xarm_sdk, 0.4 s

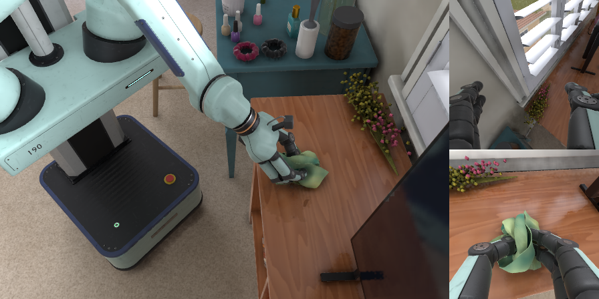R 648 217 792, 56 35 -76, 53 -84 1, 5, tips 0 -14 177, 15 13 177, -15 13 177. L 576 511 1156, 83 7 -56, -4 -98 -19, 152, tips 0 92 177, 15 -91 178, -15 -91 178. Camera 821 -190 1484, -40 39 -83, 73 68 -2
right.set_servo_cartesian([647.6, 216.5, 792.1, 179.5, -40.9, 32.7])
right.set_gripper_position(27)
right.move_thumb(0.0, -14.4, 176.5)
right.move_index(15.2, 13.1, 177.4)
right.move_middle(-15.2, 12.8, 176.9)
left.set_servo_cartesian([576.4, 511.1, 1155.9, -161.4, -53.9, -17.6])
left.set_gripper_position(850)
left.move_thumb(0.0, 92.1, 176.6)
left.move_index(15.2, -90.6, 178.0)
left.move_middle(-15.2, -90.6, 178.0)

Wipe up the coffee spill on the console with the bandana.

right.set_servo_cartesian([703.6, 172.5, 791.3, 179.7, -40.9, 32.6])
right.set_gripper_position(0)
right.move_thumb(0.0, -5.4, 172.9)
right.move_index(15.2, 3.7, 173.6)
right.move_middle(-15.2, 4.1, 173.5)
left.set_servo_cartesian([577.2, 510.6, 1155.7, -161.3, -53.8, -17.7])
